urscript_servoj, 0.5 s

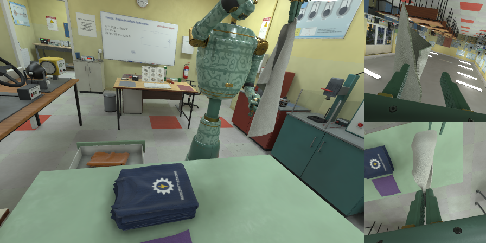R joints 118 -4 -75 47 -145 148 173, 483 4 1622, 17 0 -99, -1 100 0, 5. L joints -16 13 -24 108 -30 -5 37, 412 93 1172, 91 -40 -9, 40 92 0, 55. Torso joints 650. Base. Camera 1132 -633 1459, -86 29 -41, 26 96 13
servoj([2.0681, -0.0641, -1.3023, 0.8206, -2.5360, 2.5798, 3.0261]) # right
rq_move(243) # right
servoj([-0.2731, 0.2257, -0.4109, 1.8840, -0.5182, -0.0823, 0.6534]) # left
rq_move(128) # left
set_torso([0.650])
set_base([0.000, 0.000, 0.0000])

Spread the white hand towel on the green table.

servoj([2.0643, -0.0689, -1.2968, 0.8053, -2.5478, 2.5766, 3.0304]) # right
rq_move(239) # right
servoj([-0.2863, 0.1843, -0.3983, 1.8803, -0.5389, -0.0864, 0.6382]) # left
set_base([0.000, 0.000, 0.0001])
